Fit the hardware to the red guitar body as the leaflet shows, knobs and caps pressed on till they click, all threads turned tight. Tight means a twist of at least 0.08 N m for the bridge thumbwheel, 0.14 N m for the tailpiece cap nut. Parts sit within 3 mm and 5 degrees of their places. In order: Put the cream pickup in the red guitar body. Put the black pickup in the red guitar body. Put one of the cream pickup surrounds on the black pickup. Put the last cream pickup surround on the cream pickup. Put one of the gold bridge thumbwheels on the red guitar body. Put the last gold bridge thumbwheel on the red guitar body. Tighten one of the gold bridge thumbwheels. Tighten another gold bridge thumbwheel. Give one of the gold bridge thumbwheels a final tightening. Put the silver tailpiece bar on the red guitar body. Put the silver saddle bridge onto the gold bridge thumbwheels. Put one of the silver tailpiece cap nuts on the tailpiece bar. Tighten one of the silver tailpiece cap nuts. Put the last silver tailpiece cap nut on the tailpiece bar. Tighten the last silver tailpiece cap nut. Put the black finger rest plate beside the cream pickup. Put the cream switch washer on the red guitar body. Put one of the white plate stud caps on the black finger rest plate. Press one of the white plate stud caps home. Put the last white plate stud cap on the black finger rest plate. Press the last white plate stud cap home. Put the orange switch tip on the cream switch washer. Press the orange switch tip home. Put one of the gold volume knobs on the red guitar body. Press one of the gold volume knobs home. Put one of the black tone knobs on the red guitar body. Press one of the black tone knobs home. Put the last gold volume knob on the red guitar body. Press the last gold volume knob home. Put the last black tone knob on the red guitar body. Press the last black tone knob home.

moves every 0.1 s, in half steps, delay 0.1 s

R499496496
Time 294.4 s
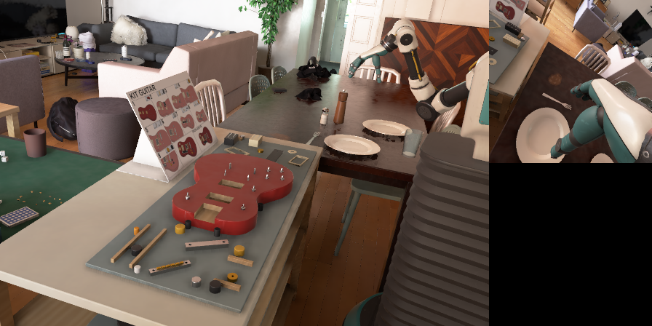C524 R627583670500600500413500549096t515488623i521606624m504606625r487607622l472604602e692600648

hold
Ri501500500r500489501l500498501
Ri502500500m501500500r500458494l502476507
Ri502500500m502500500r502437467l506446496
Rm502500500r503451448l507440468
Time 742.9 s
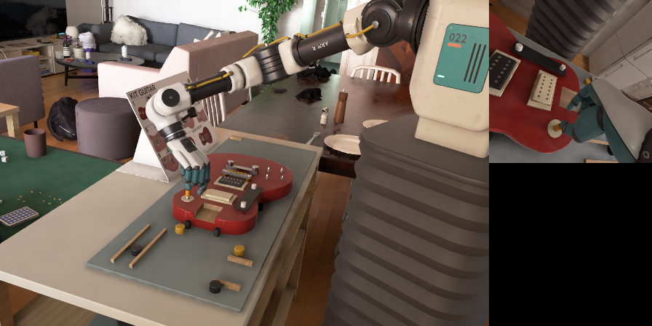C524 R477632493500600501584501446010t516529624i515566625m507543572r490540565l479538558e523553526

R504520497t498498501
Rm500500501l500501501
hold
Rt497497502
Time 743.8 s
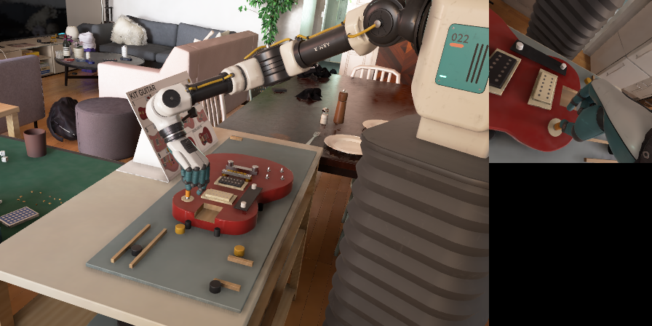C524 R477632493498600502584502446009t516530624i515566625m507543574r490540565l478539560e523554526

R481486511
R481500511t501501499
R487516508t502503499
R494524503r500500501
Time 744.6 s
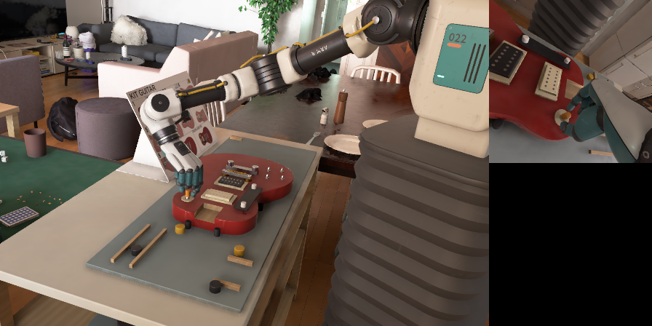C524 R473636495500600501584500446012t514528625i515566625m507543574r490540566l478539560e522559520

Rt500507499i500496500
hold
Ri500496500
Rt500504500i500496500
Rt500501500i500496500
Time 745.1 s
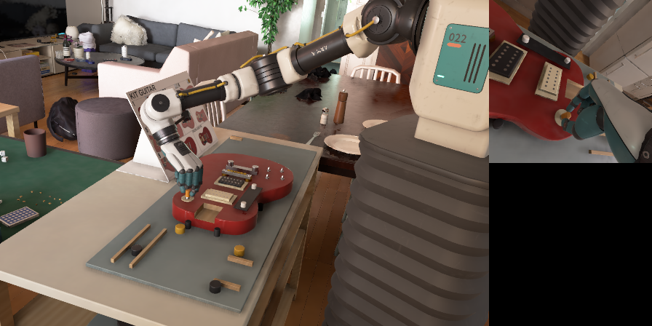C524 R473636496500600501584501446004t515534624i515562625m507543574r490540566l478539560e522559520

Rt501498500i501495500
Rt501503499i501497499r500500499
Rt501507498i501495498m500500497r500500497l500500498
Rt500506499
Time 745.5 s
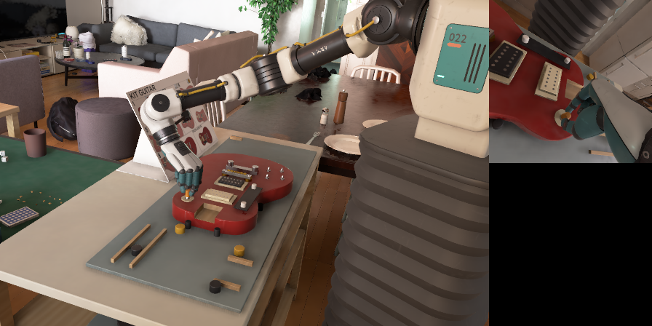C524 R473636495500600501584501446002t515534624i516559626m507544574r490540566l478539559e522559520

R502494498i500495498m500500497r500500497l501500497
R504492497m500500497r500500497
R504490497m500500497r500500497l501501498
R502488500m500500497l500500498
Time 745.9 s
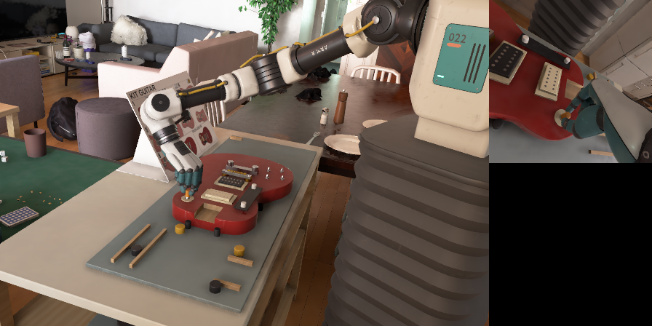C524 R473636495500600501584501446002t515534624i516559625m507544570r490540562l479540556e522559520

hold
Rt501506498i501495499m500500498r499501498l500501498
hold
hold
Rt500502499i500497499
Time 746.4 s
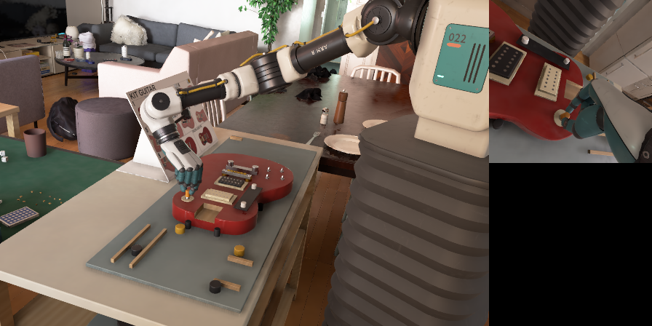C524 R473635496500600501584501446001t515535624i516559626m507544567r490541559l478541553e522558521

Rt500499500i500500499m500500501r500499501l500499501
R504492497498498500500t500498500i500502499
R504490497t500496500i500504500
R504486499500500500500t500495500i499505500
R502482500m500500502r500500502l501500501
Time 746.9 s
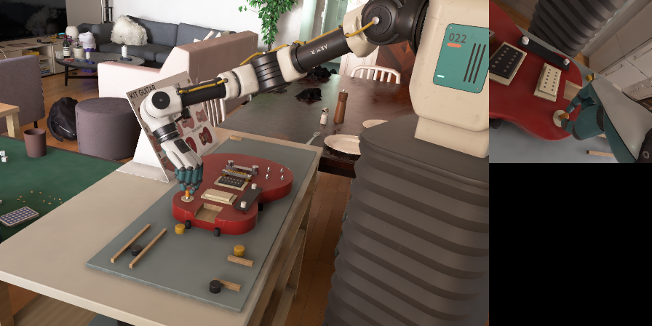C524 R473634495500600500585500447005t515533624i516561625m507544568r490540560l478540554e522557521

R502472500t500497500m500499503l500500502
R504468497m500499504r500500502
R504476497r500500502l500500502
R504488497m499500502r500500502
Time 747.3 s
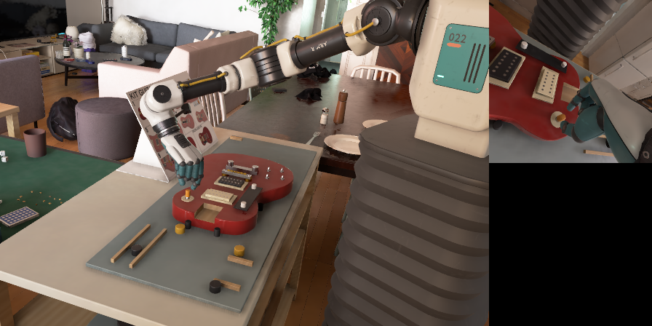C524 R473630496500600500585500447011t515528624i515565625m507543571r490540562l478540556e522553524

Rm499500502r500500502l501500502
Rm500501502r500500502
Rr500500502
Rt500499501i500502501m500501502l500500501
Rt500491502i500511502m499501510
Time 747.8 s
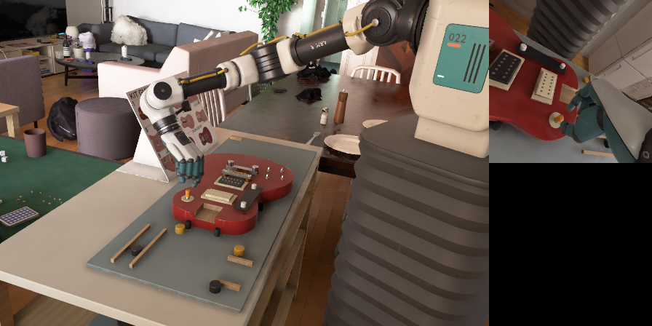C524 R473629495500600500585500447012t515528624i515566625m507543574r490540565l479540558e522552525

Rt500477502i503525502m498514534
Rt500467499i507533499m497543547
Rt501470497i504526497m499557537l501499500
Ri506515497m502542515
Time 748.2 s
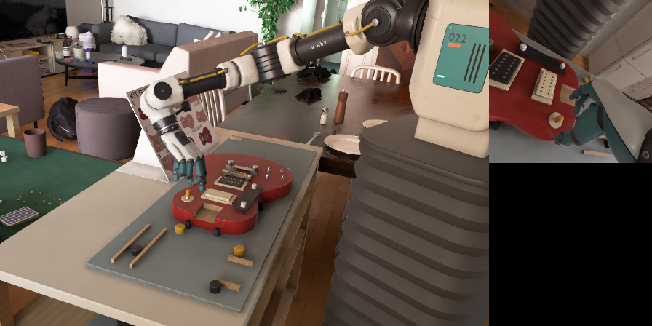C524 R473629495500600500585500447069t515500626i520597627m504571620r490540566l478540559e522552525

Rt500492498m503524501
hold
hold
R500496484500506500500t500511501i500488501m500489500
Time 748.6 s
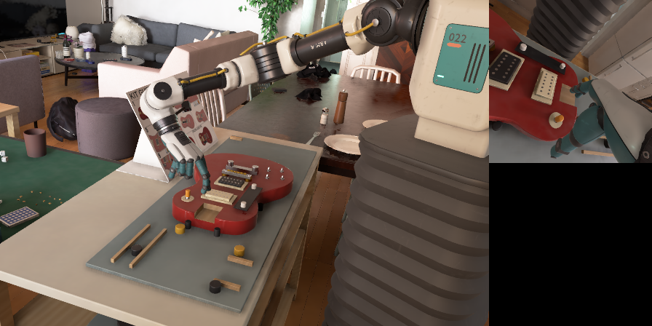C524 R473629495500600500585500447096t515488623i524606624m507606625r490540566l479539559e521552525

R499496464500512500500
R499498436500522500500t500514501i500487500m500488500
R500502413500528500500t500512500i500489500m500488500
R499516403500530500500t500512500i500488500m500488500
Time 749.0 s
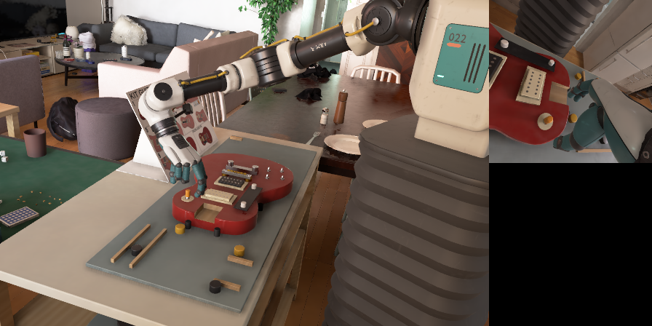C524 R472629487500600500578500438075t515502625i524591625m506592625r490540566l479539559e522554523

R497530409500528500500t500512500i500488500m500488500
R500538439500520502500t500511500i500488500m500488500
R500534472t500510500i500494500m500489500
R501522492t500503500i500495500m500494500
